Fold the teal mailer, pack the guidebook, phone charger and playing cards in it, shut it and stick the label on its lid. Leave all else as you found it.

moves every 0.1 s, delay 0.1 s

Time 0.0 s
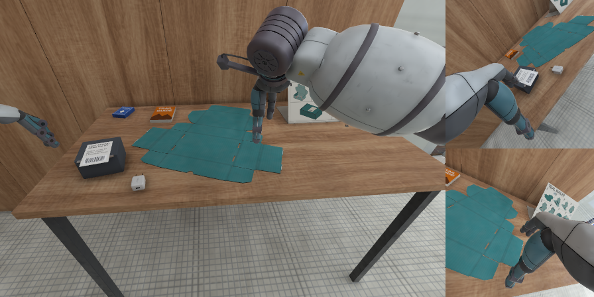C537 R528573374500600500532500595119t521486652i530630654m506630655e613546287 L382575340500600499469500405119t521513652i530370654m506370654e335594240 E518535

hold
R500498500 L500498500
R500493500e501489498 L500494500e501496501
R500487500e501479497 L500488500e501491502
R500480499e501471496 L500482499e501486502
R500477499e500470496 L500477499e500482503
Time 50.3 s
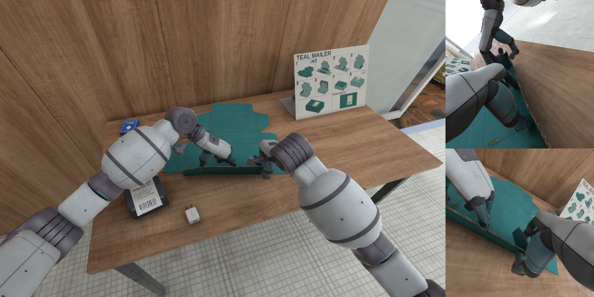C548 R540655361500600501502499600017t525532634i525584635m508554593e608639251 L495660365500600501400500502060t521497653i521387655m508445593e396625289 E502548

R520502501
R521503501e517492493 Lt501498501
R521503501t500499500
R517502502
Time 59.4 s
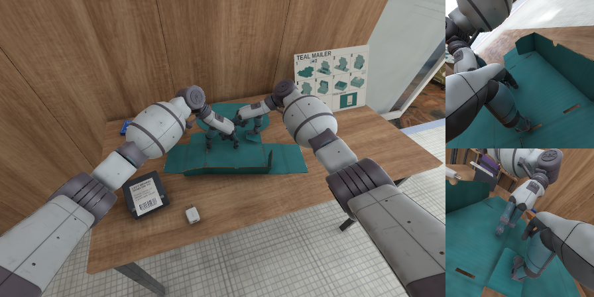C548 R524657413476597501403476500029t524523634i524592635m508554593e580606309 L500660395500600500400500501063t522498653i521385654m508445593e415615307 E502548

R520487502
R522492502499500501500 Lt501478500i501516501
R522496502499500503500
R522499501499500505500e513498497
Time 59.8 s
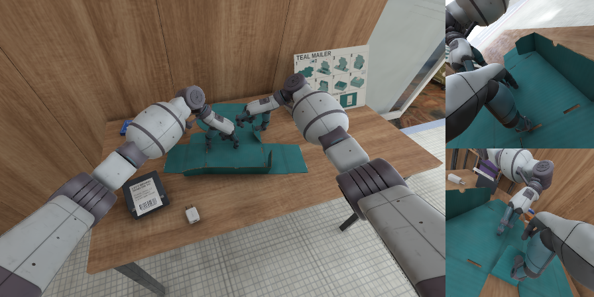C548 R531651412475597501403475500029t524524634i524592635m508554593e585605308 L500661395501600500400501501063t521499653i521385654m508445593e414615307 E502548

R522503501499500505500 Li501517501
R522498501500500501500
R521488499500500493500 Lt501477500
R526479493500500487500 Li501517501
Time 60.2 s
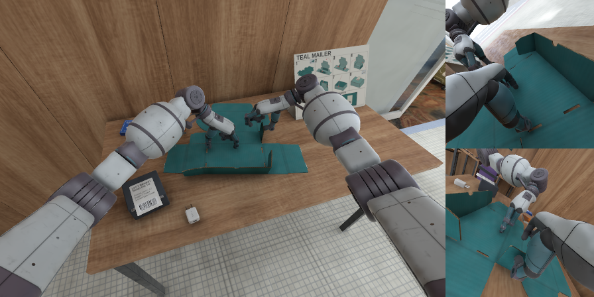C548 R540649411472596501404472500029t524524634i524592635m508554593e590604307 L500660395501600500400501501063t522499653i521385654m508445593e414615307 E502548

R534478486499500484500 Li501518501
R542490479499500487500
R546505473
R547519469
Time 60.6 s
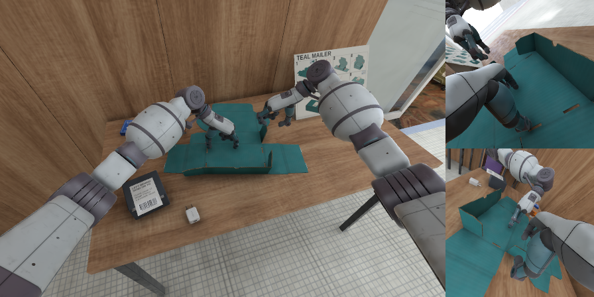C548 R553641406489599502401489500029t524524634i524592635m508554593e603602302 L500660395501600500400501501061t521498653i521387655m508445593e415615307 E502548

R547522469e538512464
R546522469499500502500
R546523468
R539528473 Li502514501
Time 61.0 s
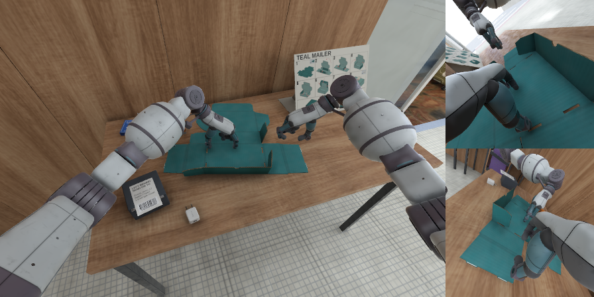C548 R571647391490599502400490500029t524524634i524592635m508554593e618606287 L500660395501600500400501501060t521498653i521389655m508445593e414615307 E502548

R526534483 Li502513501
R512536493
R503528500 Li501512501
R500520503 Lt500477500i501512501
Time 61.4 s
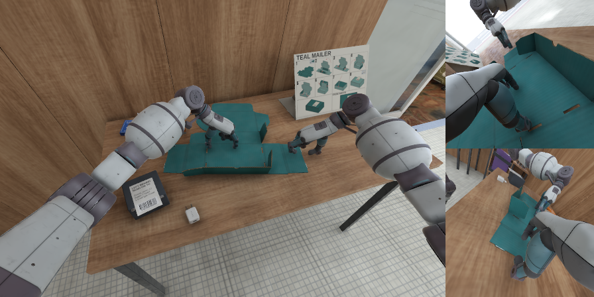C548 R582660382489599501401489501029t524524634i524592635m508554593e624611277 L500660395501600500400501501060t522498653i522389655m508445593e414615307 E502548

R500516503 Li501512501
R499513502 Li501512501
R497510503 Li501511501
R495508503
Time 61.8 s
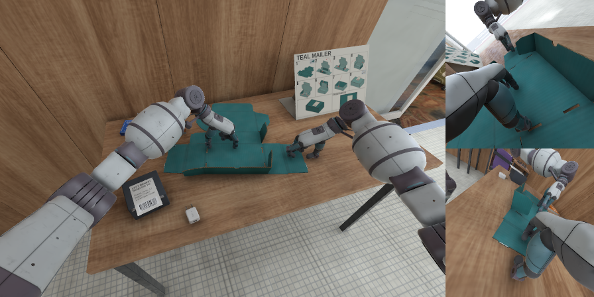C548 R582665382489599501401489500029t524524634i524592635m508554593e623612277 L500660395501600500400501501060t521498653i521389655m508445593e414615307 E502548

R492507503
R491507502 Li501510501
R491507502t501499501 Lt500478501
R493507502
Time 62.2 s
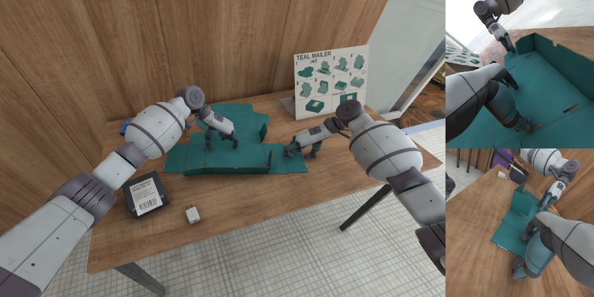C548 R579665382490599501401490501029t524524633i524592635m508554593e622613277 L500660395501600500400501501060t521497653i521388655m508445593e414615307 E502548

Li501509501
hold
Lt500479500
Li501508500
R498507502 Lt501480500
R498505502
R497503502 Lt501481500
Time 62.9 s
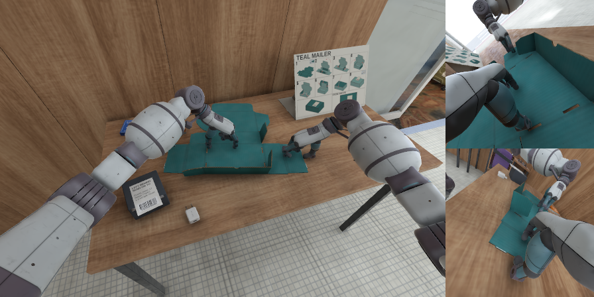C548 R578665382490600501400490500030t524523634i524592635m508554593e622613278 L499660395500600500400500501060t521497654i521388655m508445593e414615307 E502548

R497502502 Li501507501
R498502502
R498501502t501502499
R497499502 Lt500481500
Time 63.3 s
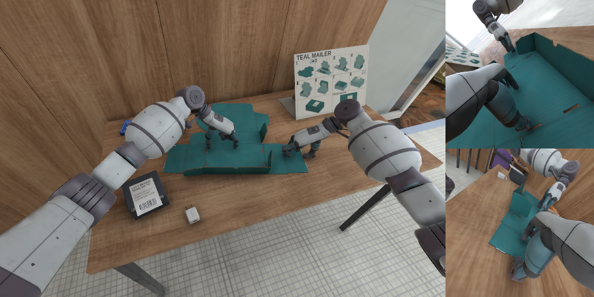C548 R578664382490599501401490500031t524522635i524592635m508554593e622613277 L499660395500600500400500501060t521497654i522388654m508445593e414615307 E502548

R495496502t501503499 Lt500482500i501506501
R493495502
R492493502t501504498
R490491502499500499500 L501522499
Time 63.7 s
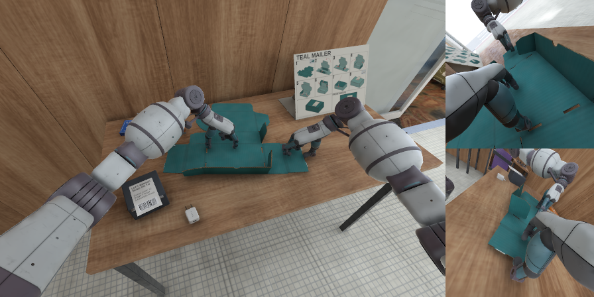C548 R577662382490599501401490501032t524521636i524592635m508554593e622613277 L499660395501600500400501501060t522498653i522389655m508445593e414615307 E502548

R489489502t501506496 Li501505501
R487488502e502495502 Li501504501
R486488502500500504500t500507495 Li500504501
R485487502500500508500 Li500503501
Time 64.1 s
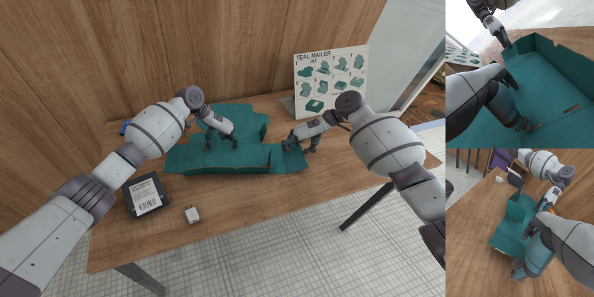C548 R575656382491600501400491501032t525521635i524592635m508554593e623611278 L499660395501600500400501501060t521498653i522389655m508445593e414615307 E502548

R483489501499500511500 Lt499482500
R481491502499499512500t500505498 Lt500483500
R481494502499499512500 Li501503500
R482495502499500512500t501500501
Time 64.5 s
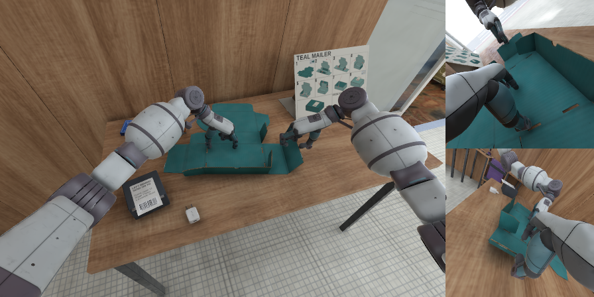C548 R569649382478597502403478501025t524528630i524592635m508554593e623612278 L499660395501600501400501501059t521496653i521387655m508445593e414615307 E502548

R483497503499500512500
R482498503499500510500t501497503
R482501503t500497503 Lt501485501
R484504502499500499500t500496504
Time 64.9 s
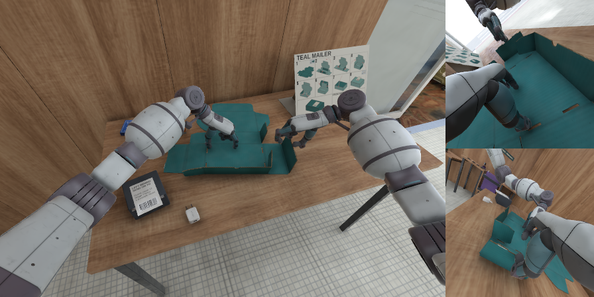C548 R562645382465594501406465501026t524527631i524592635m508554593e619615278 L499660395501600500400501501060t521496653i521387655m508445593e414615307 E502548

R488512503500500493500
R493519503500500488500t500496503 Li501503501
R500523503499500485500t500495503 Lt501486501
R506524503499500485500t500491505
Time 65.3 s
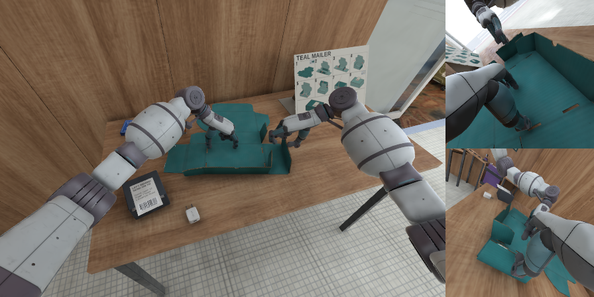C548 R559647383476597502403476501023t524530631i524592635m508554593e619615279 L499661395500600501400500501059t521496654i521387655m508445593e414615307 E502548

R508522503499500490500t500488506 Lt501487500
Rt500486506
Rt500484507 Lt502488500
Rt500483507
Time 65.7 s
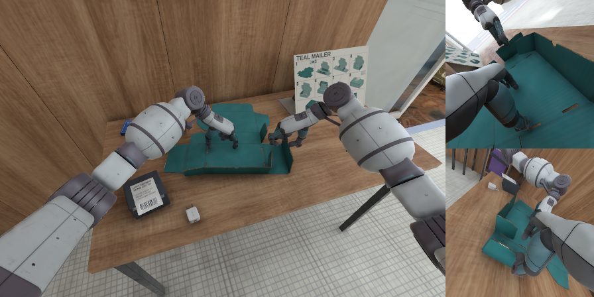C548 R561648383489599503401489501022t524530630i524592635m508554593e620612281 L500661396501600501400501500059t520496653i521387655m508445593e415616308 E502548

Rt500483506 Li502503500
Rt500485506 Lt503488501
Li502502500
Rt501494505
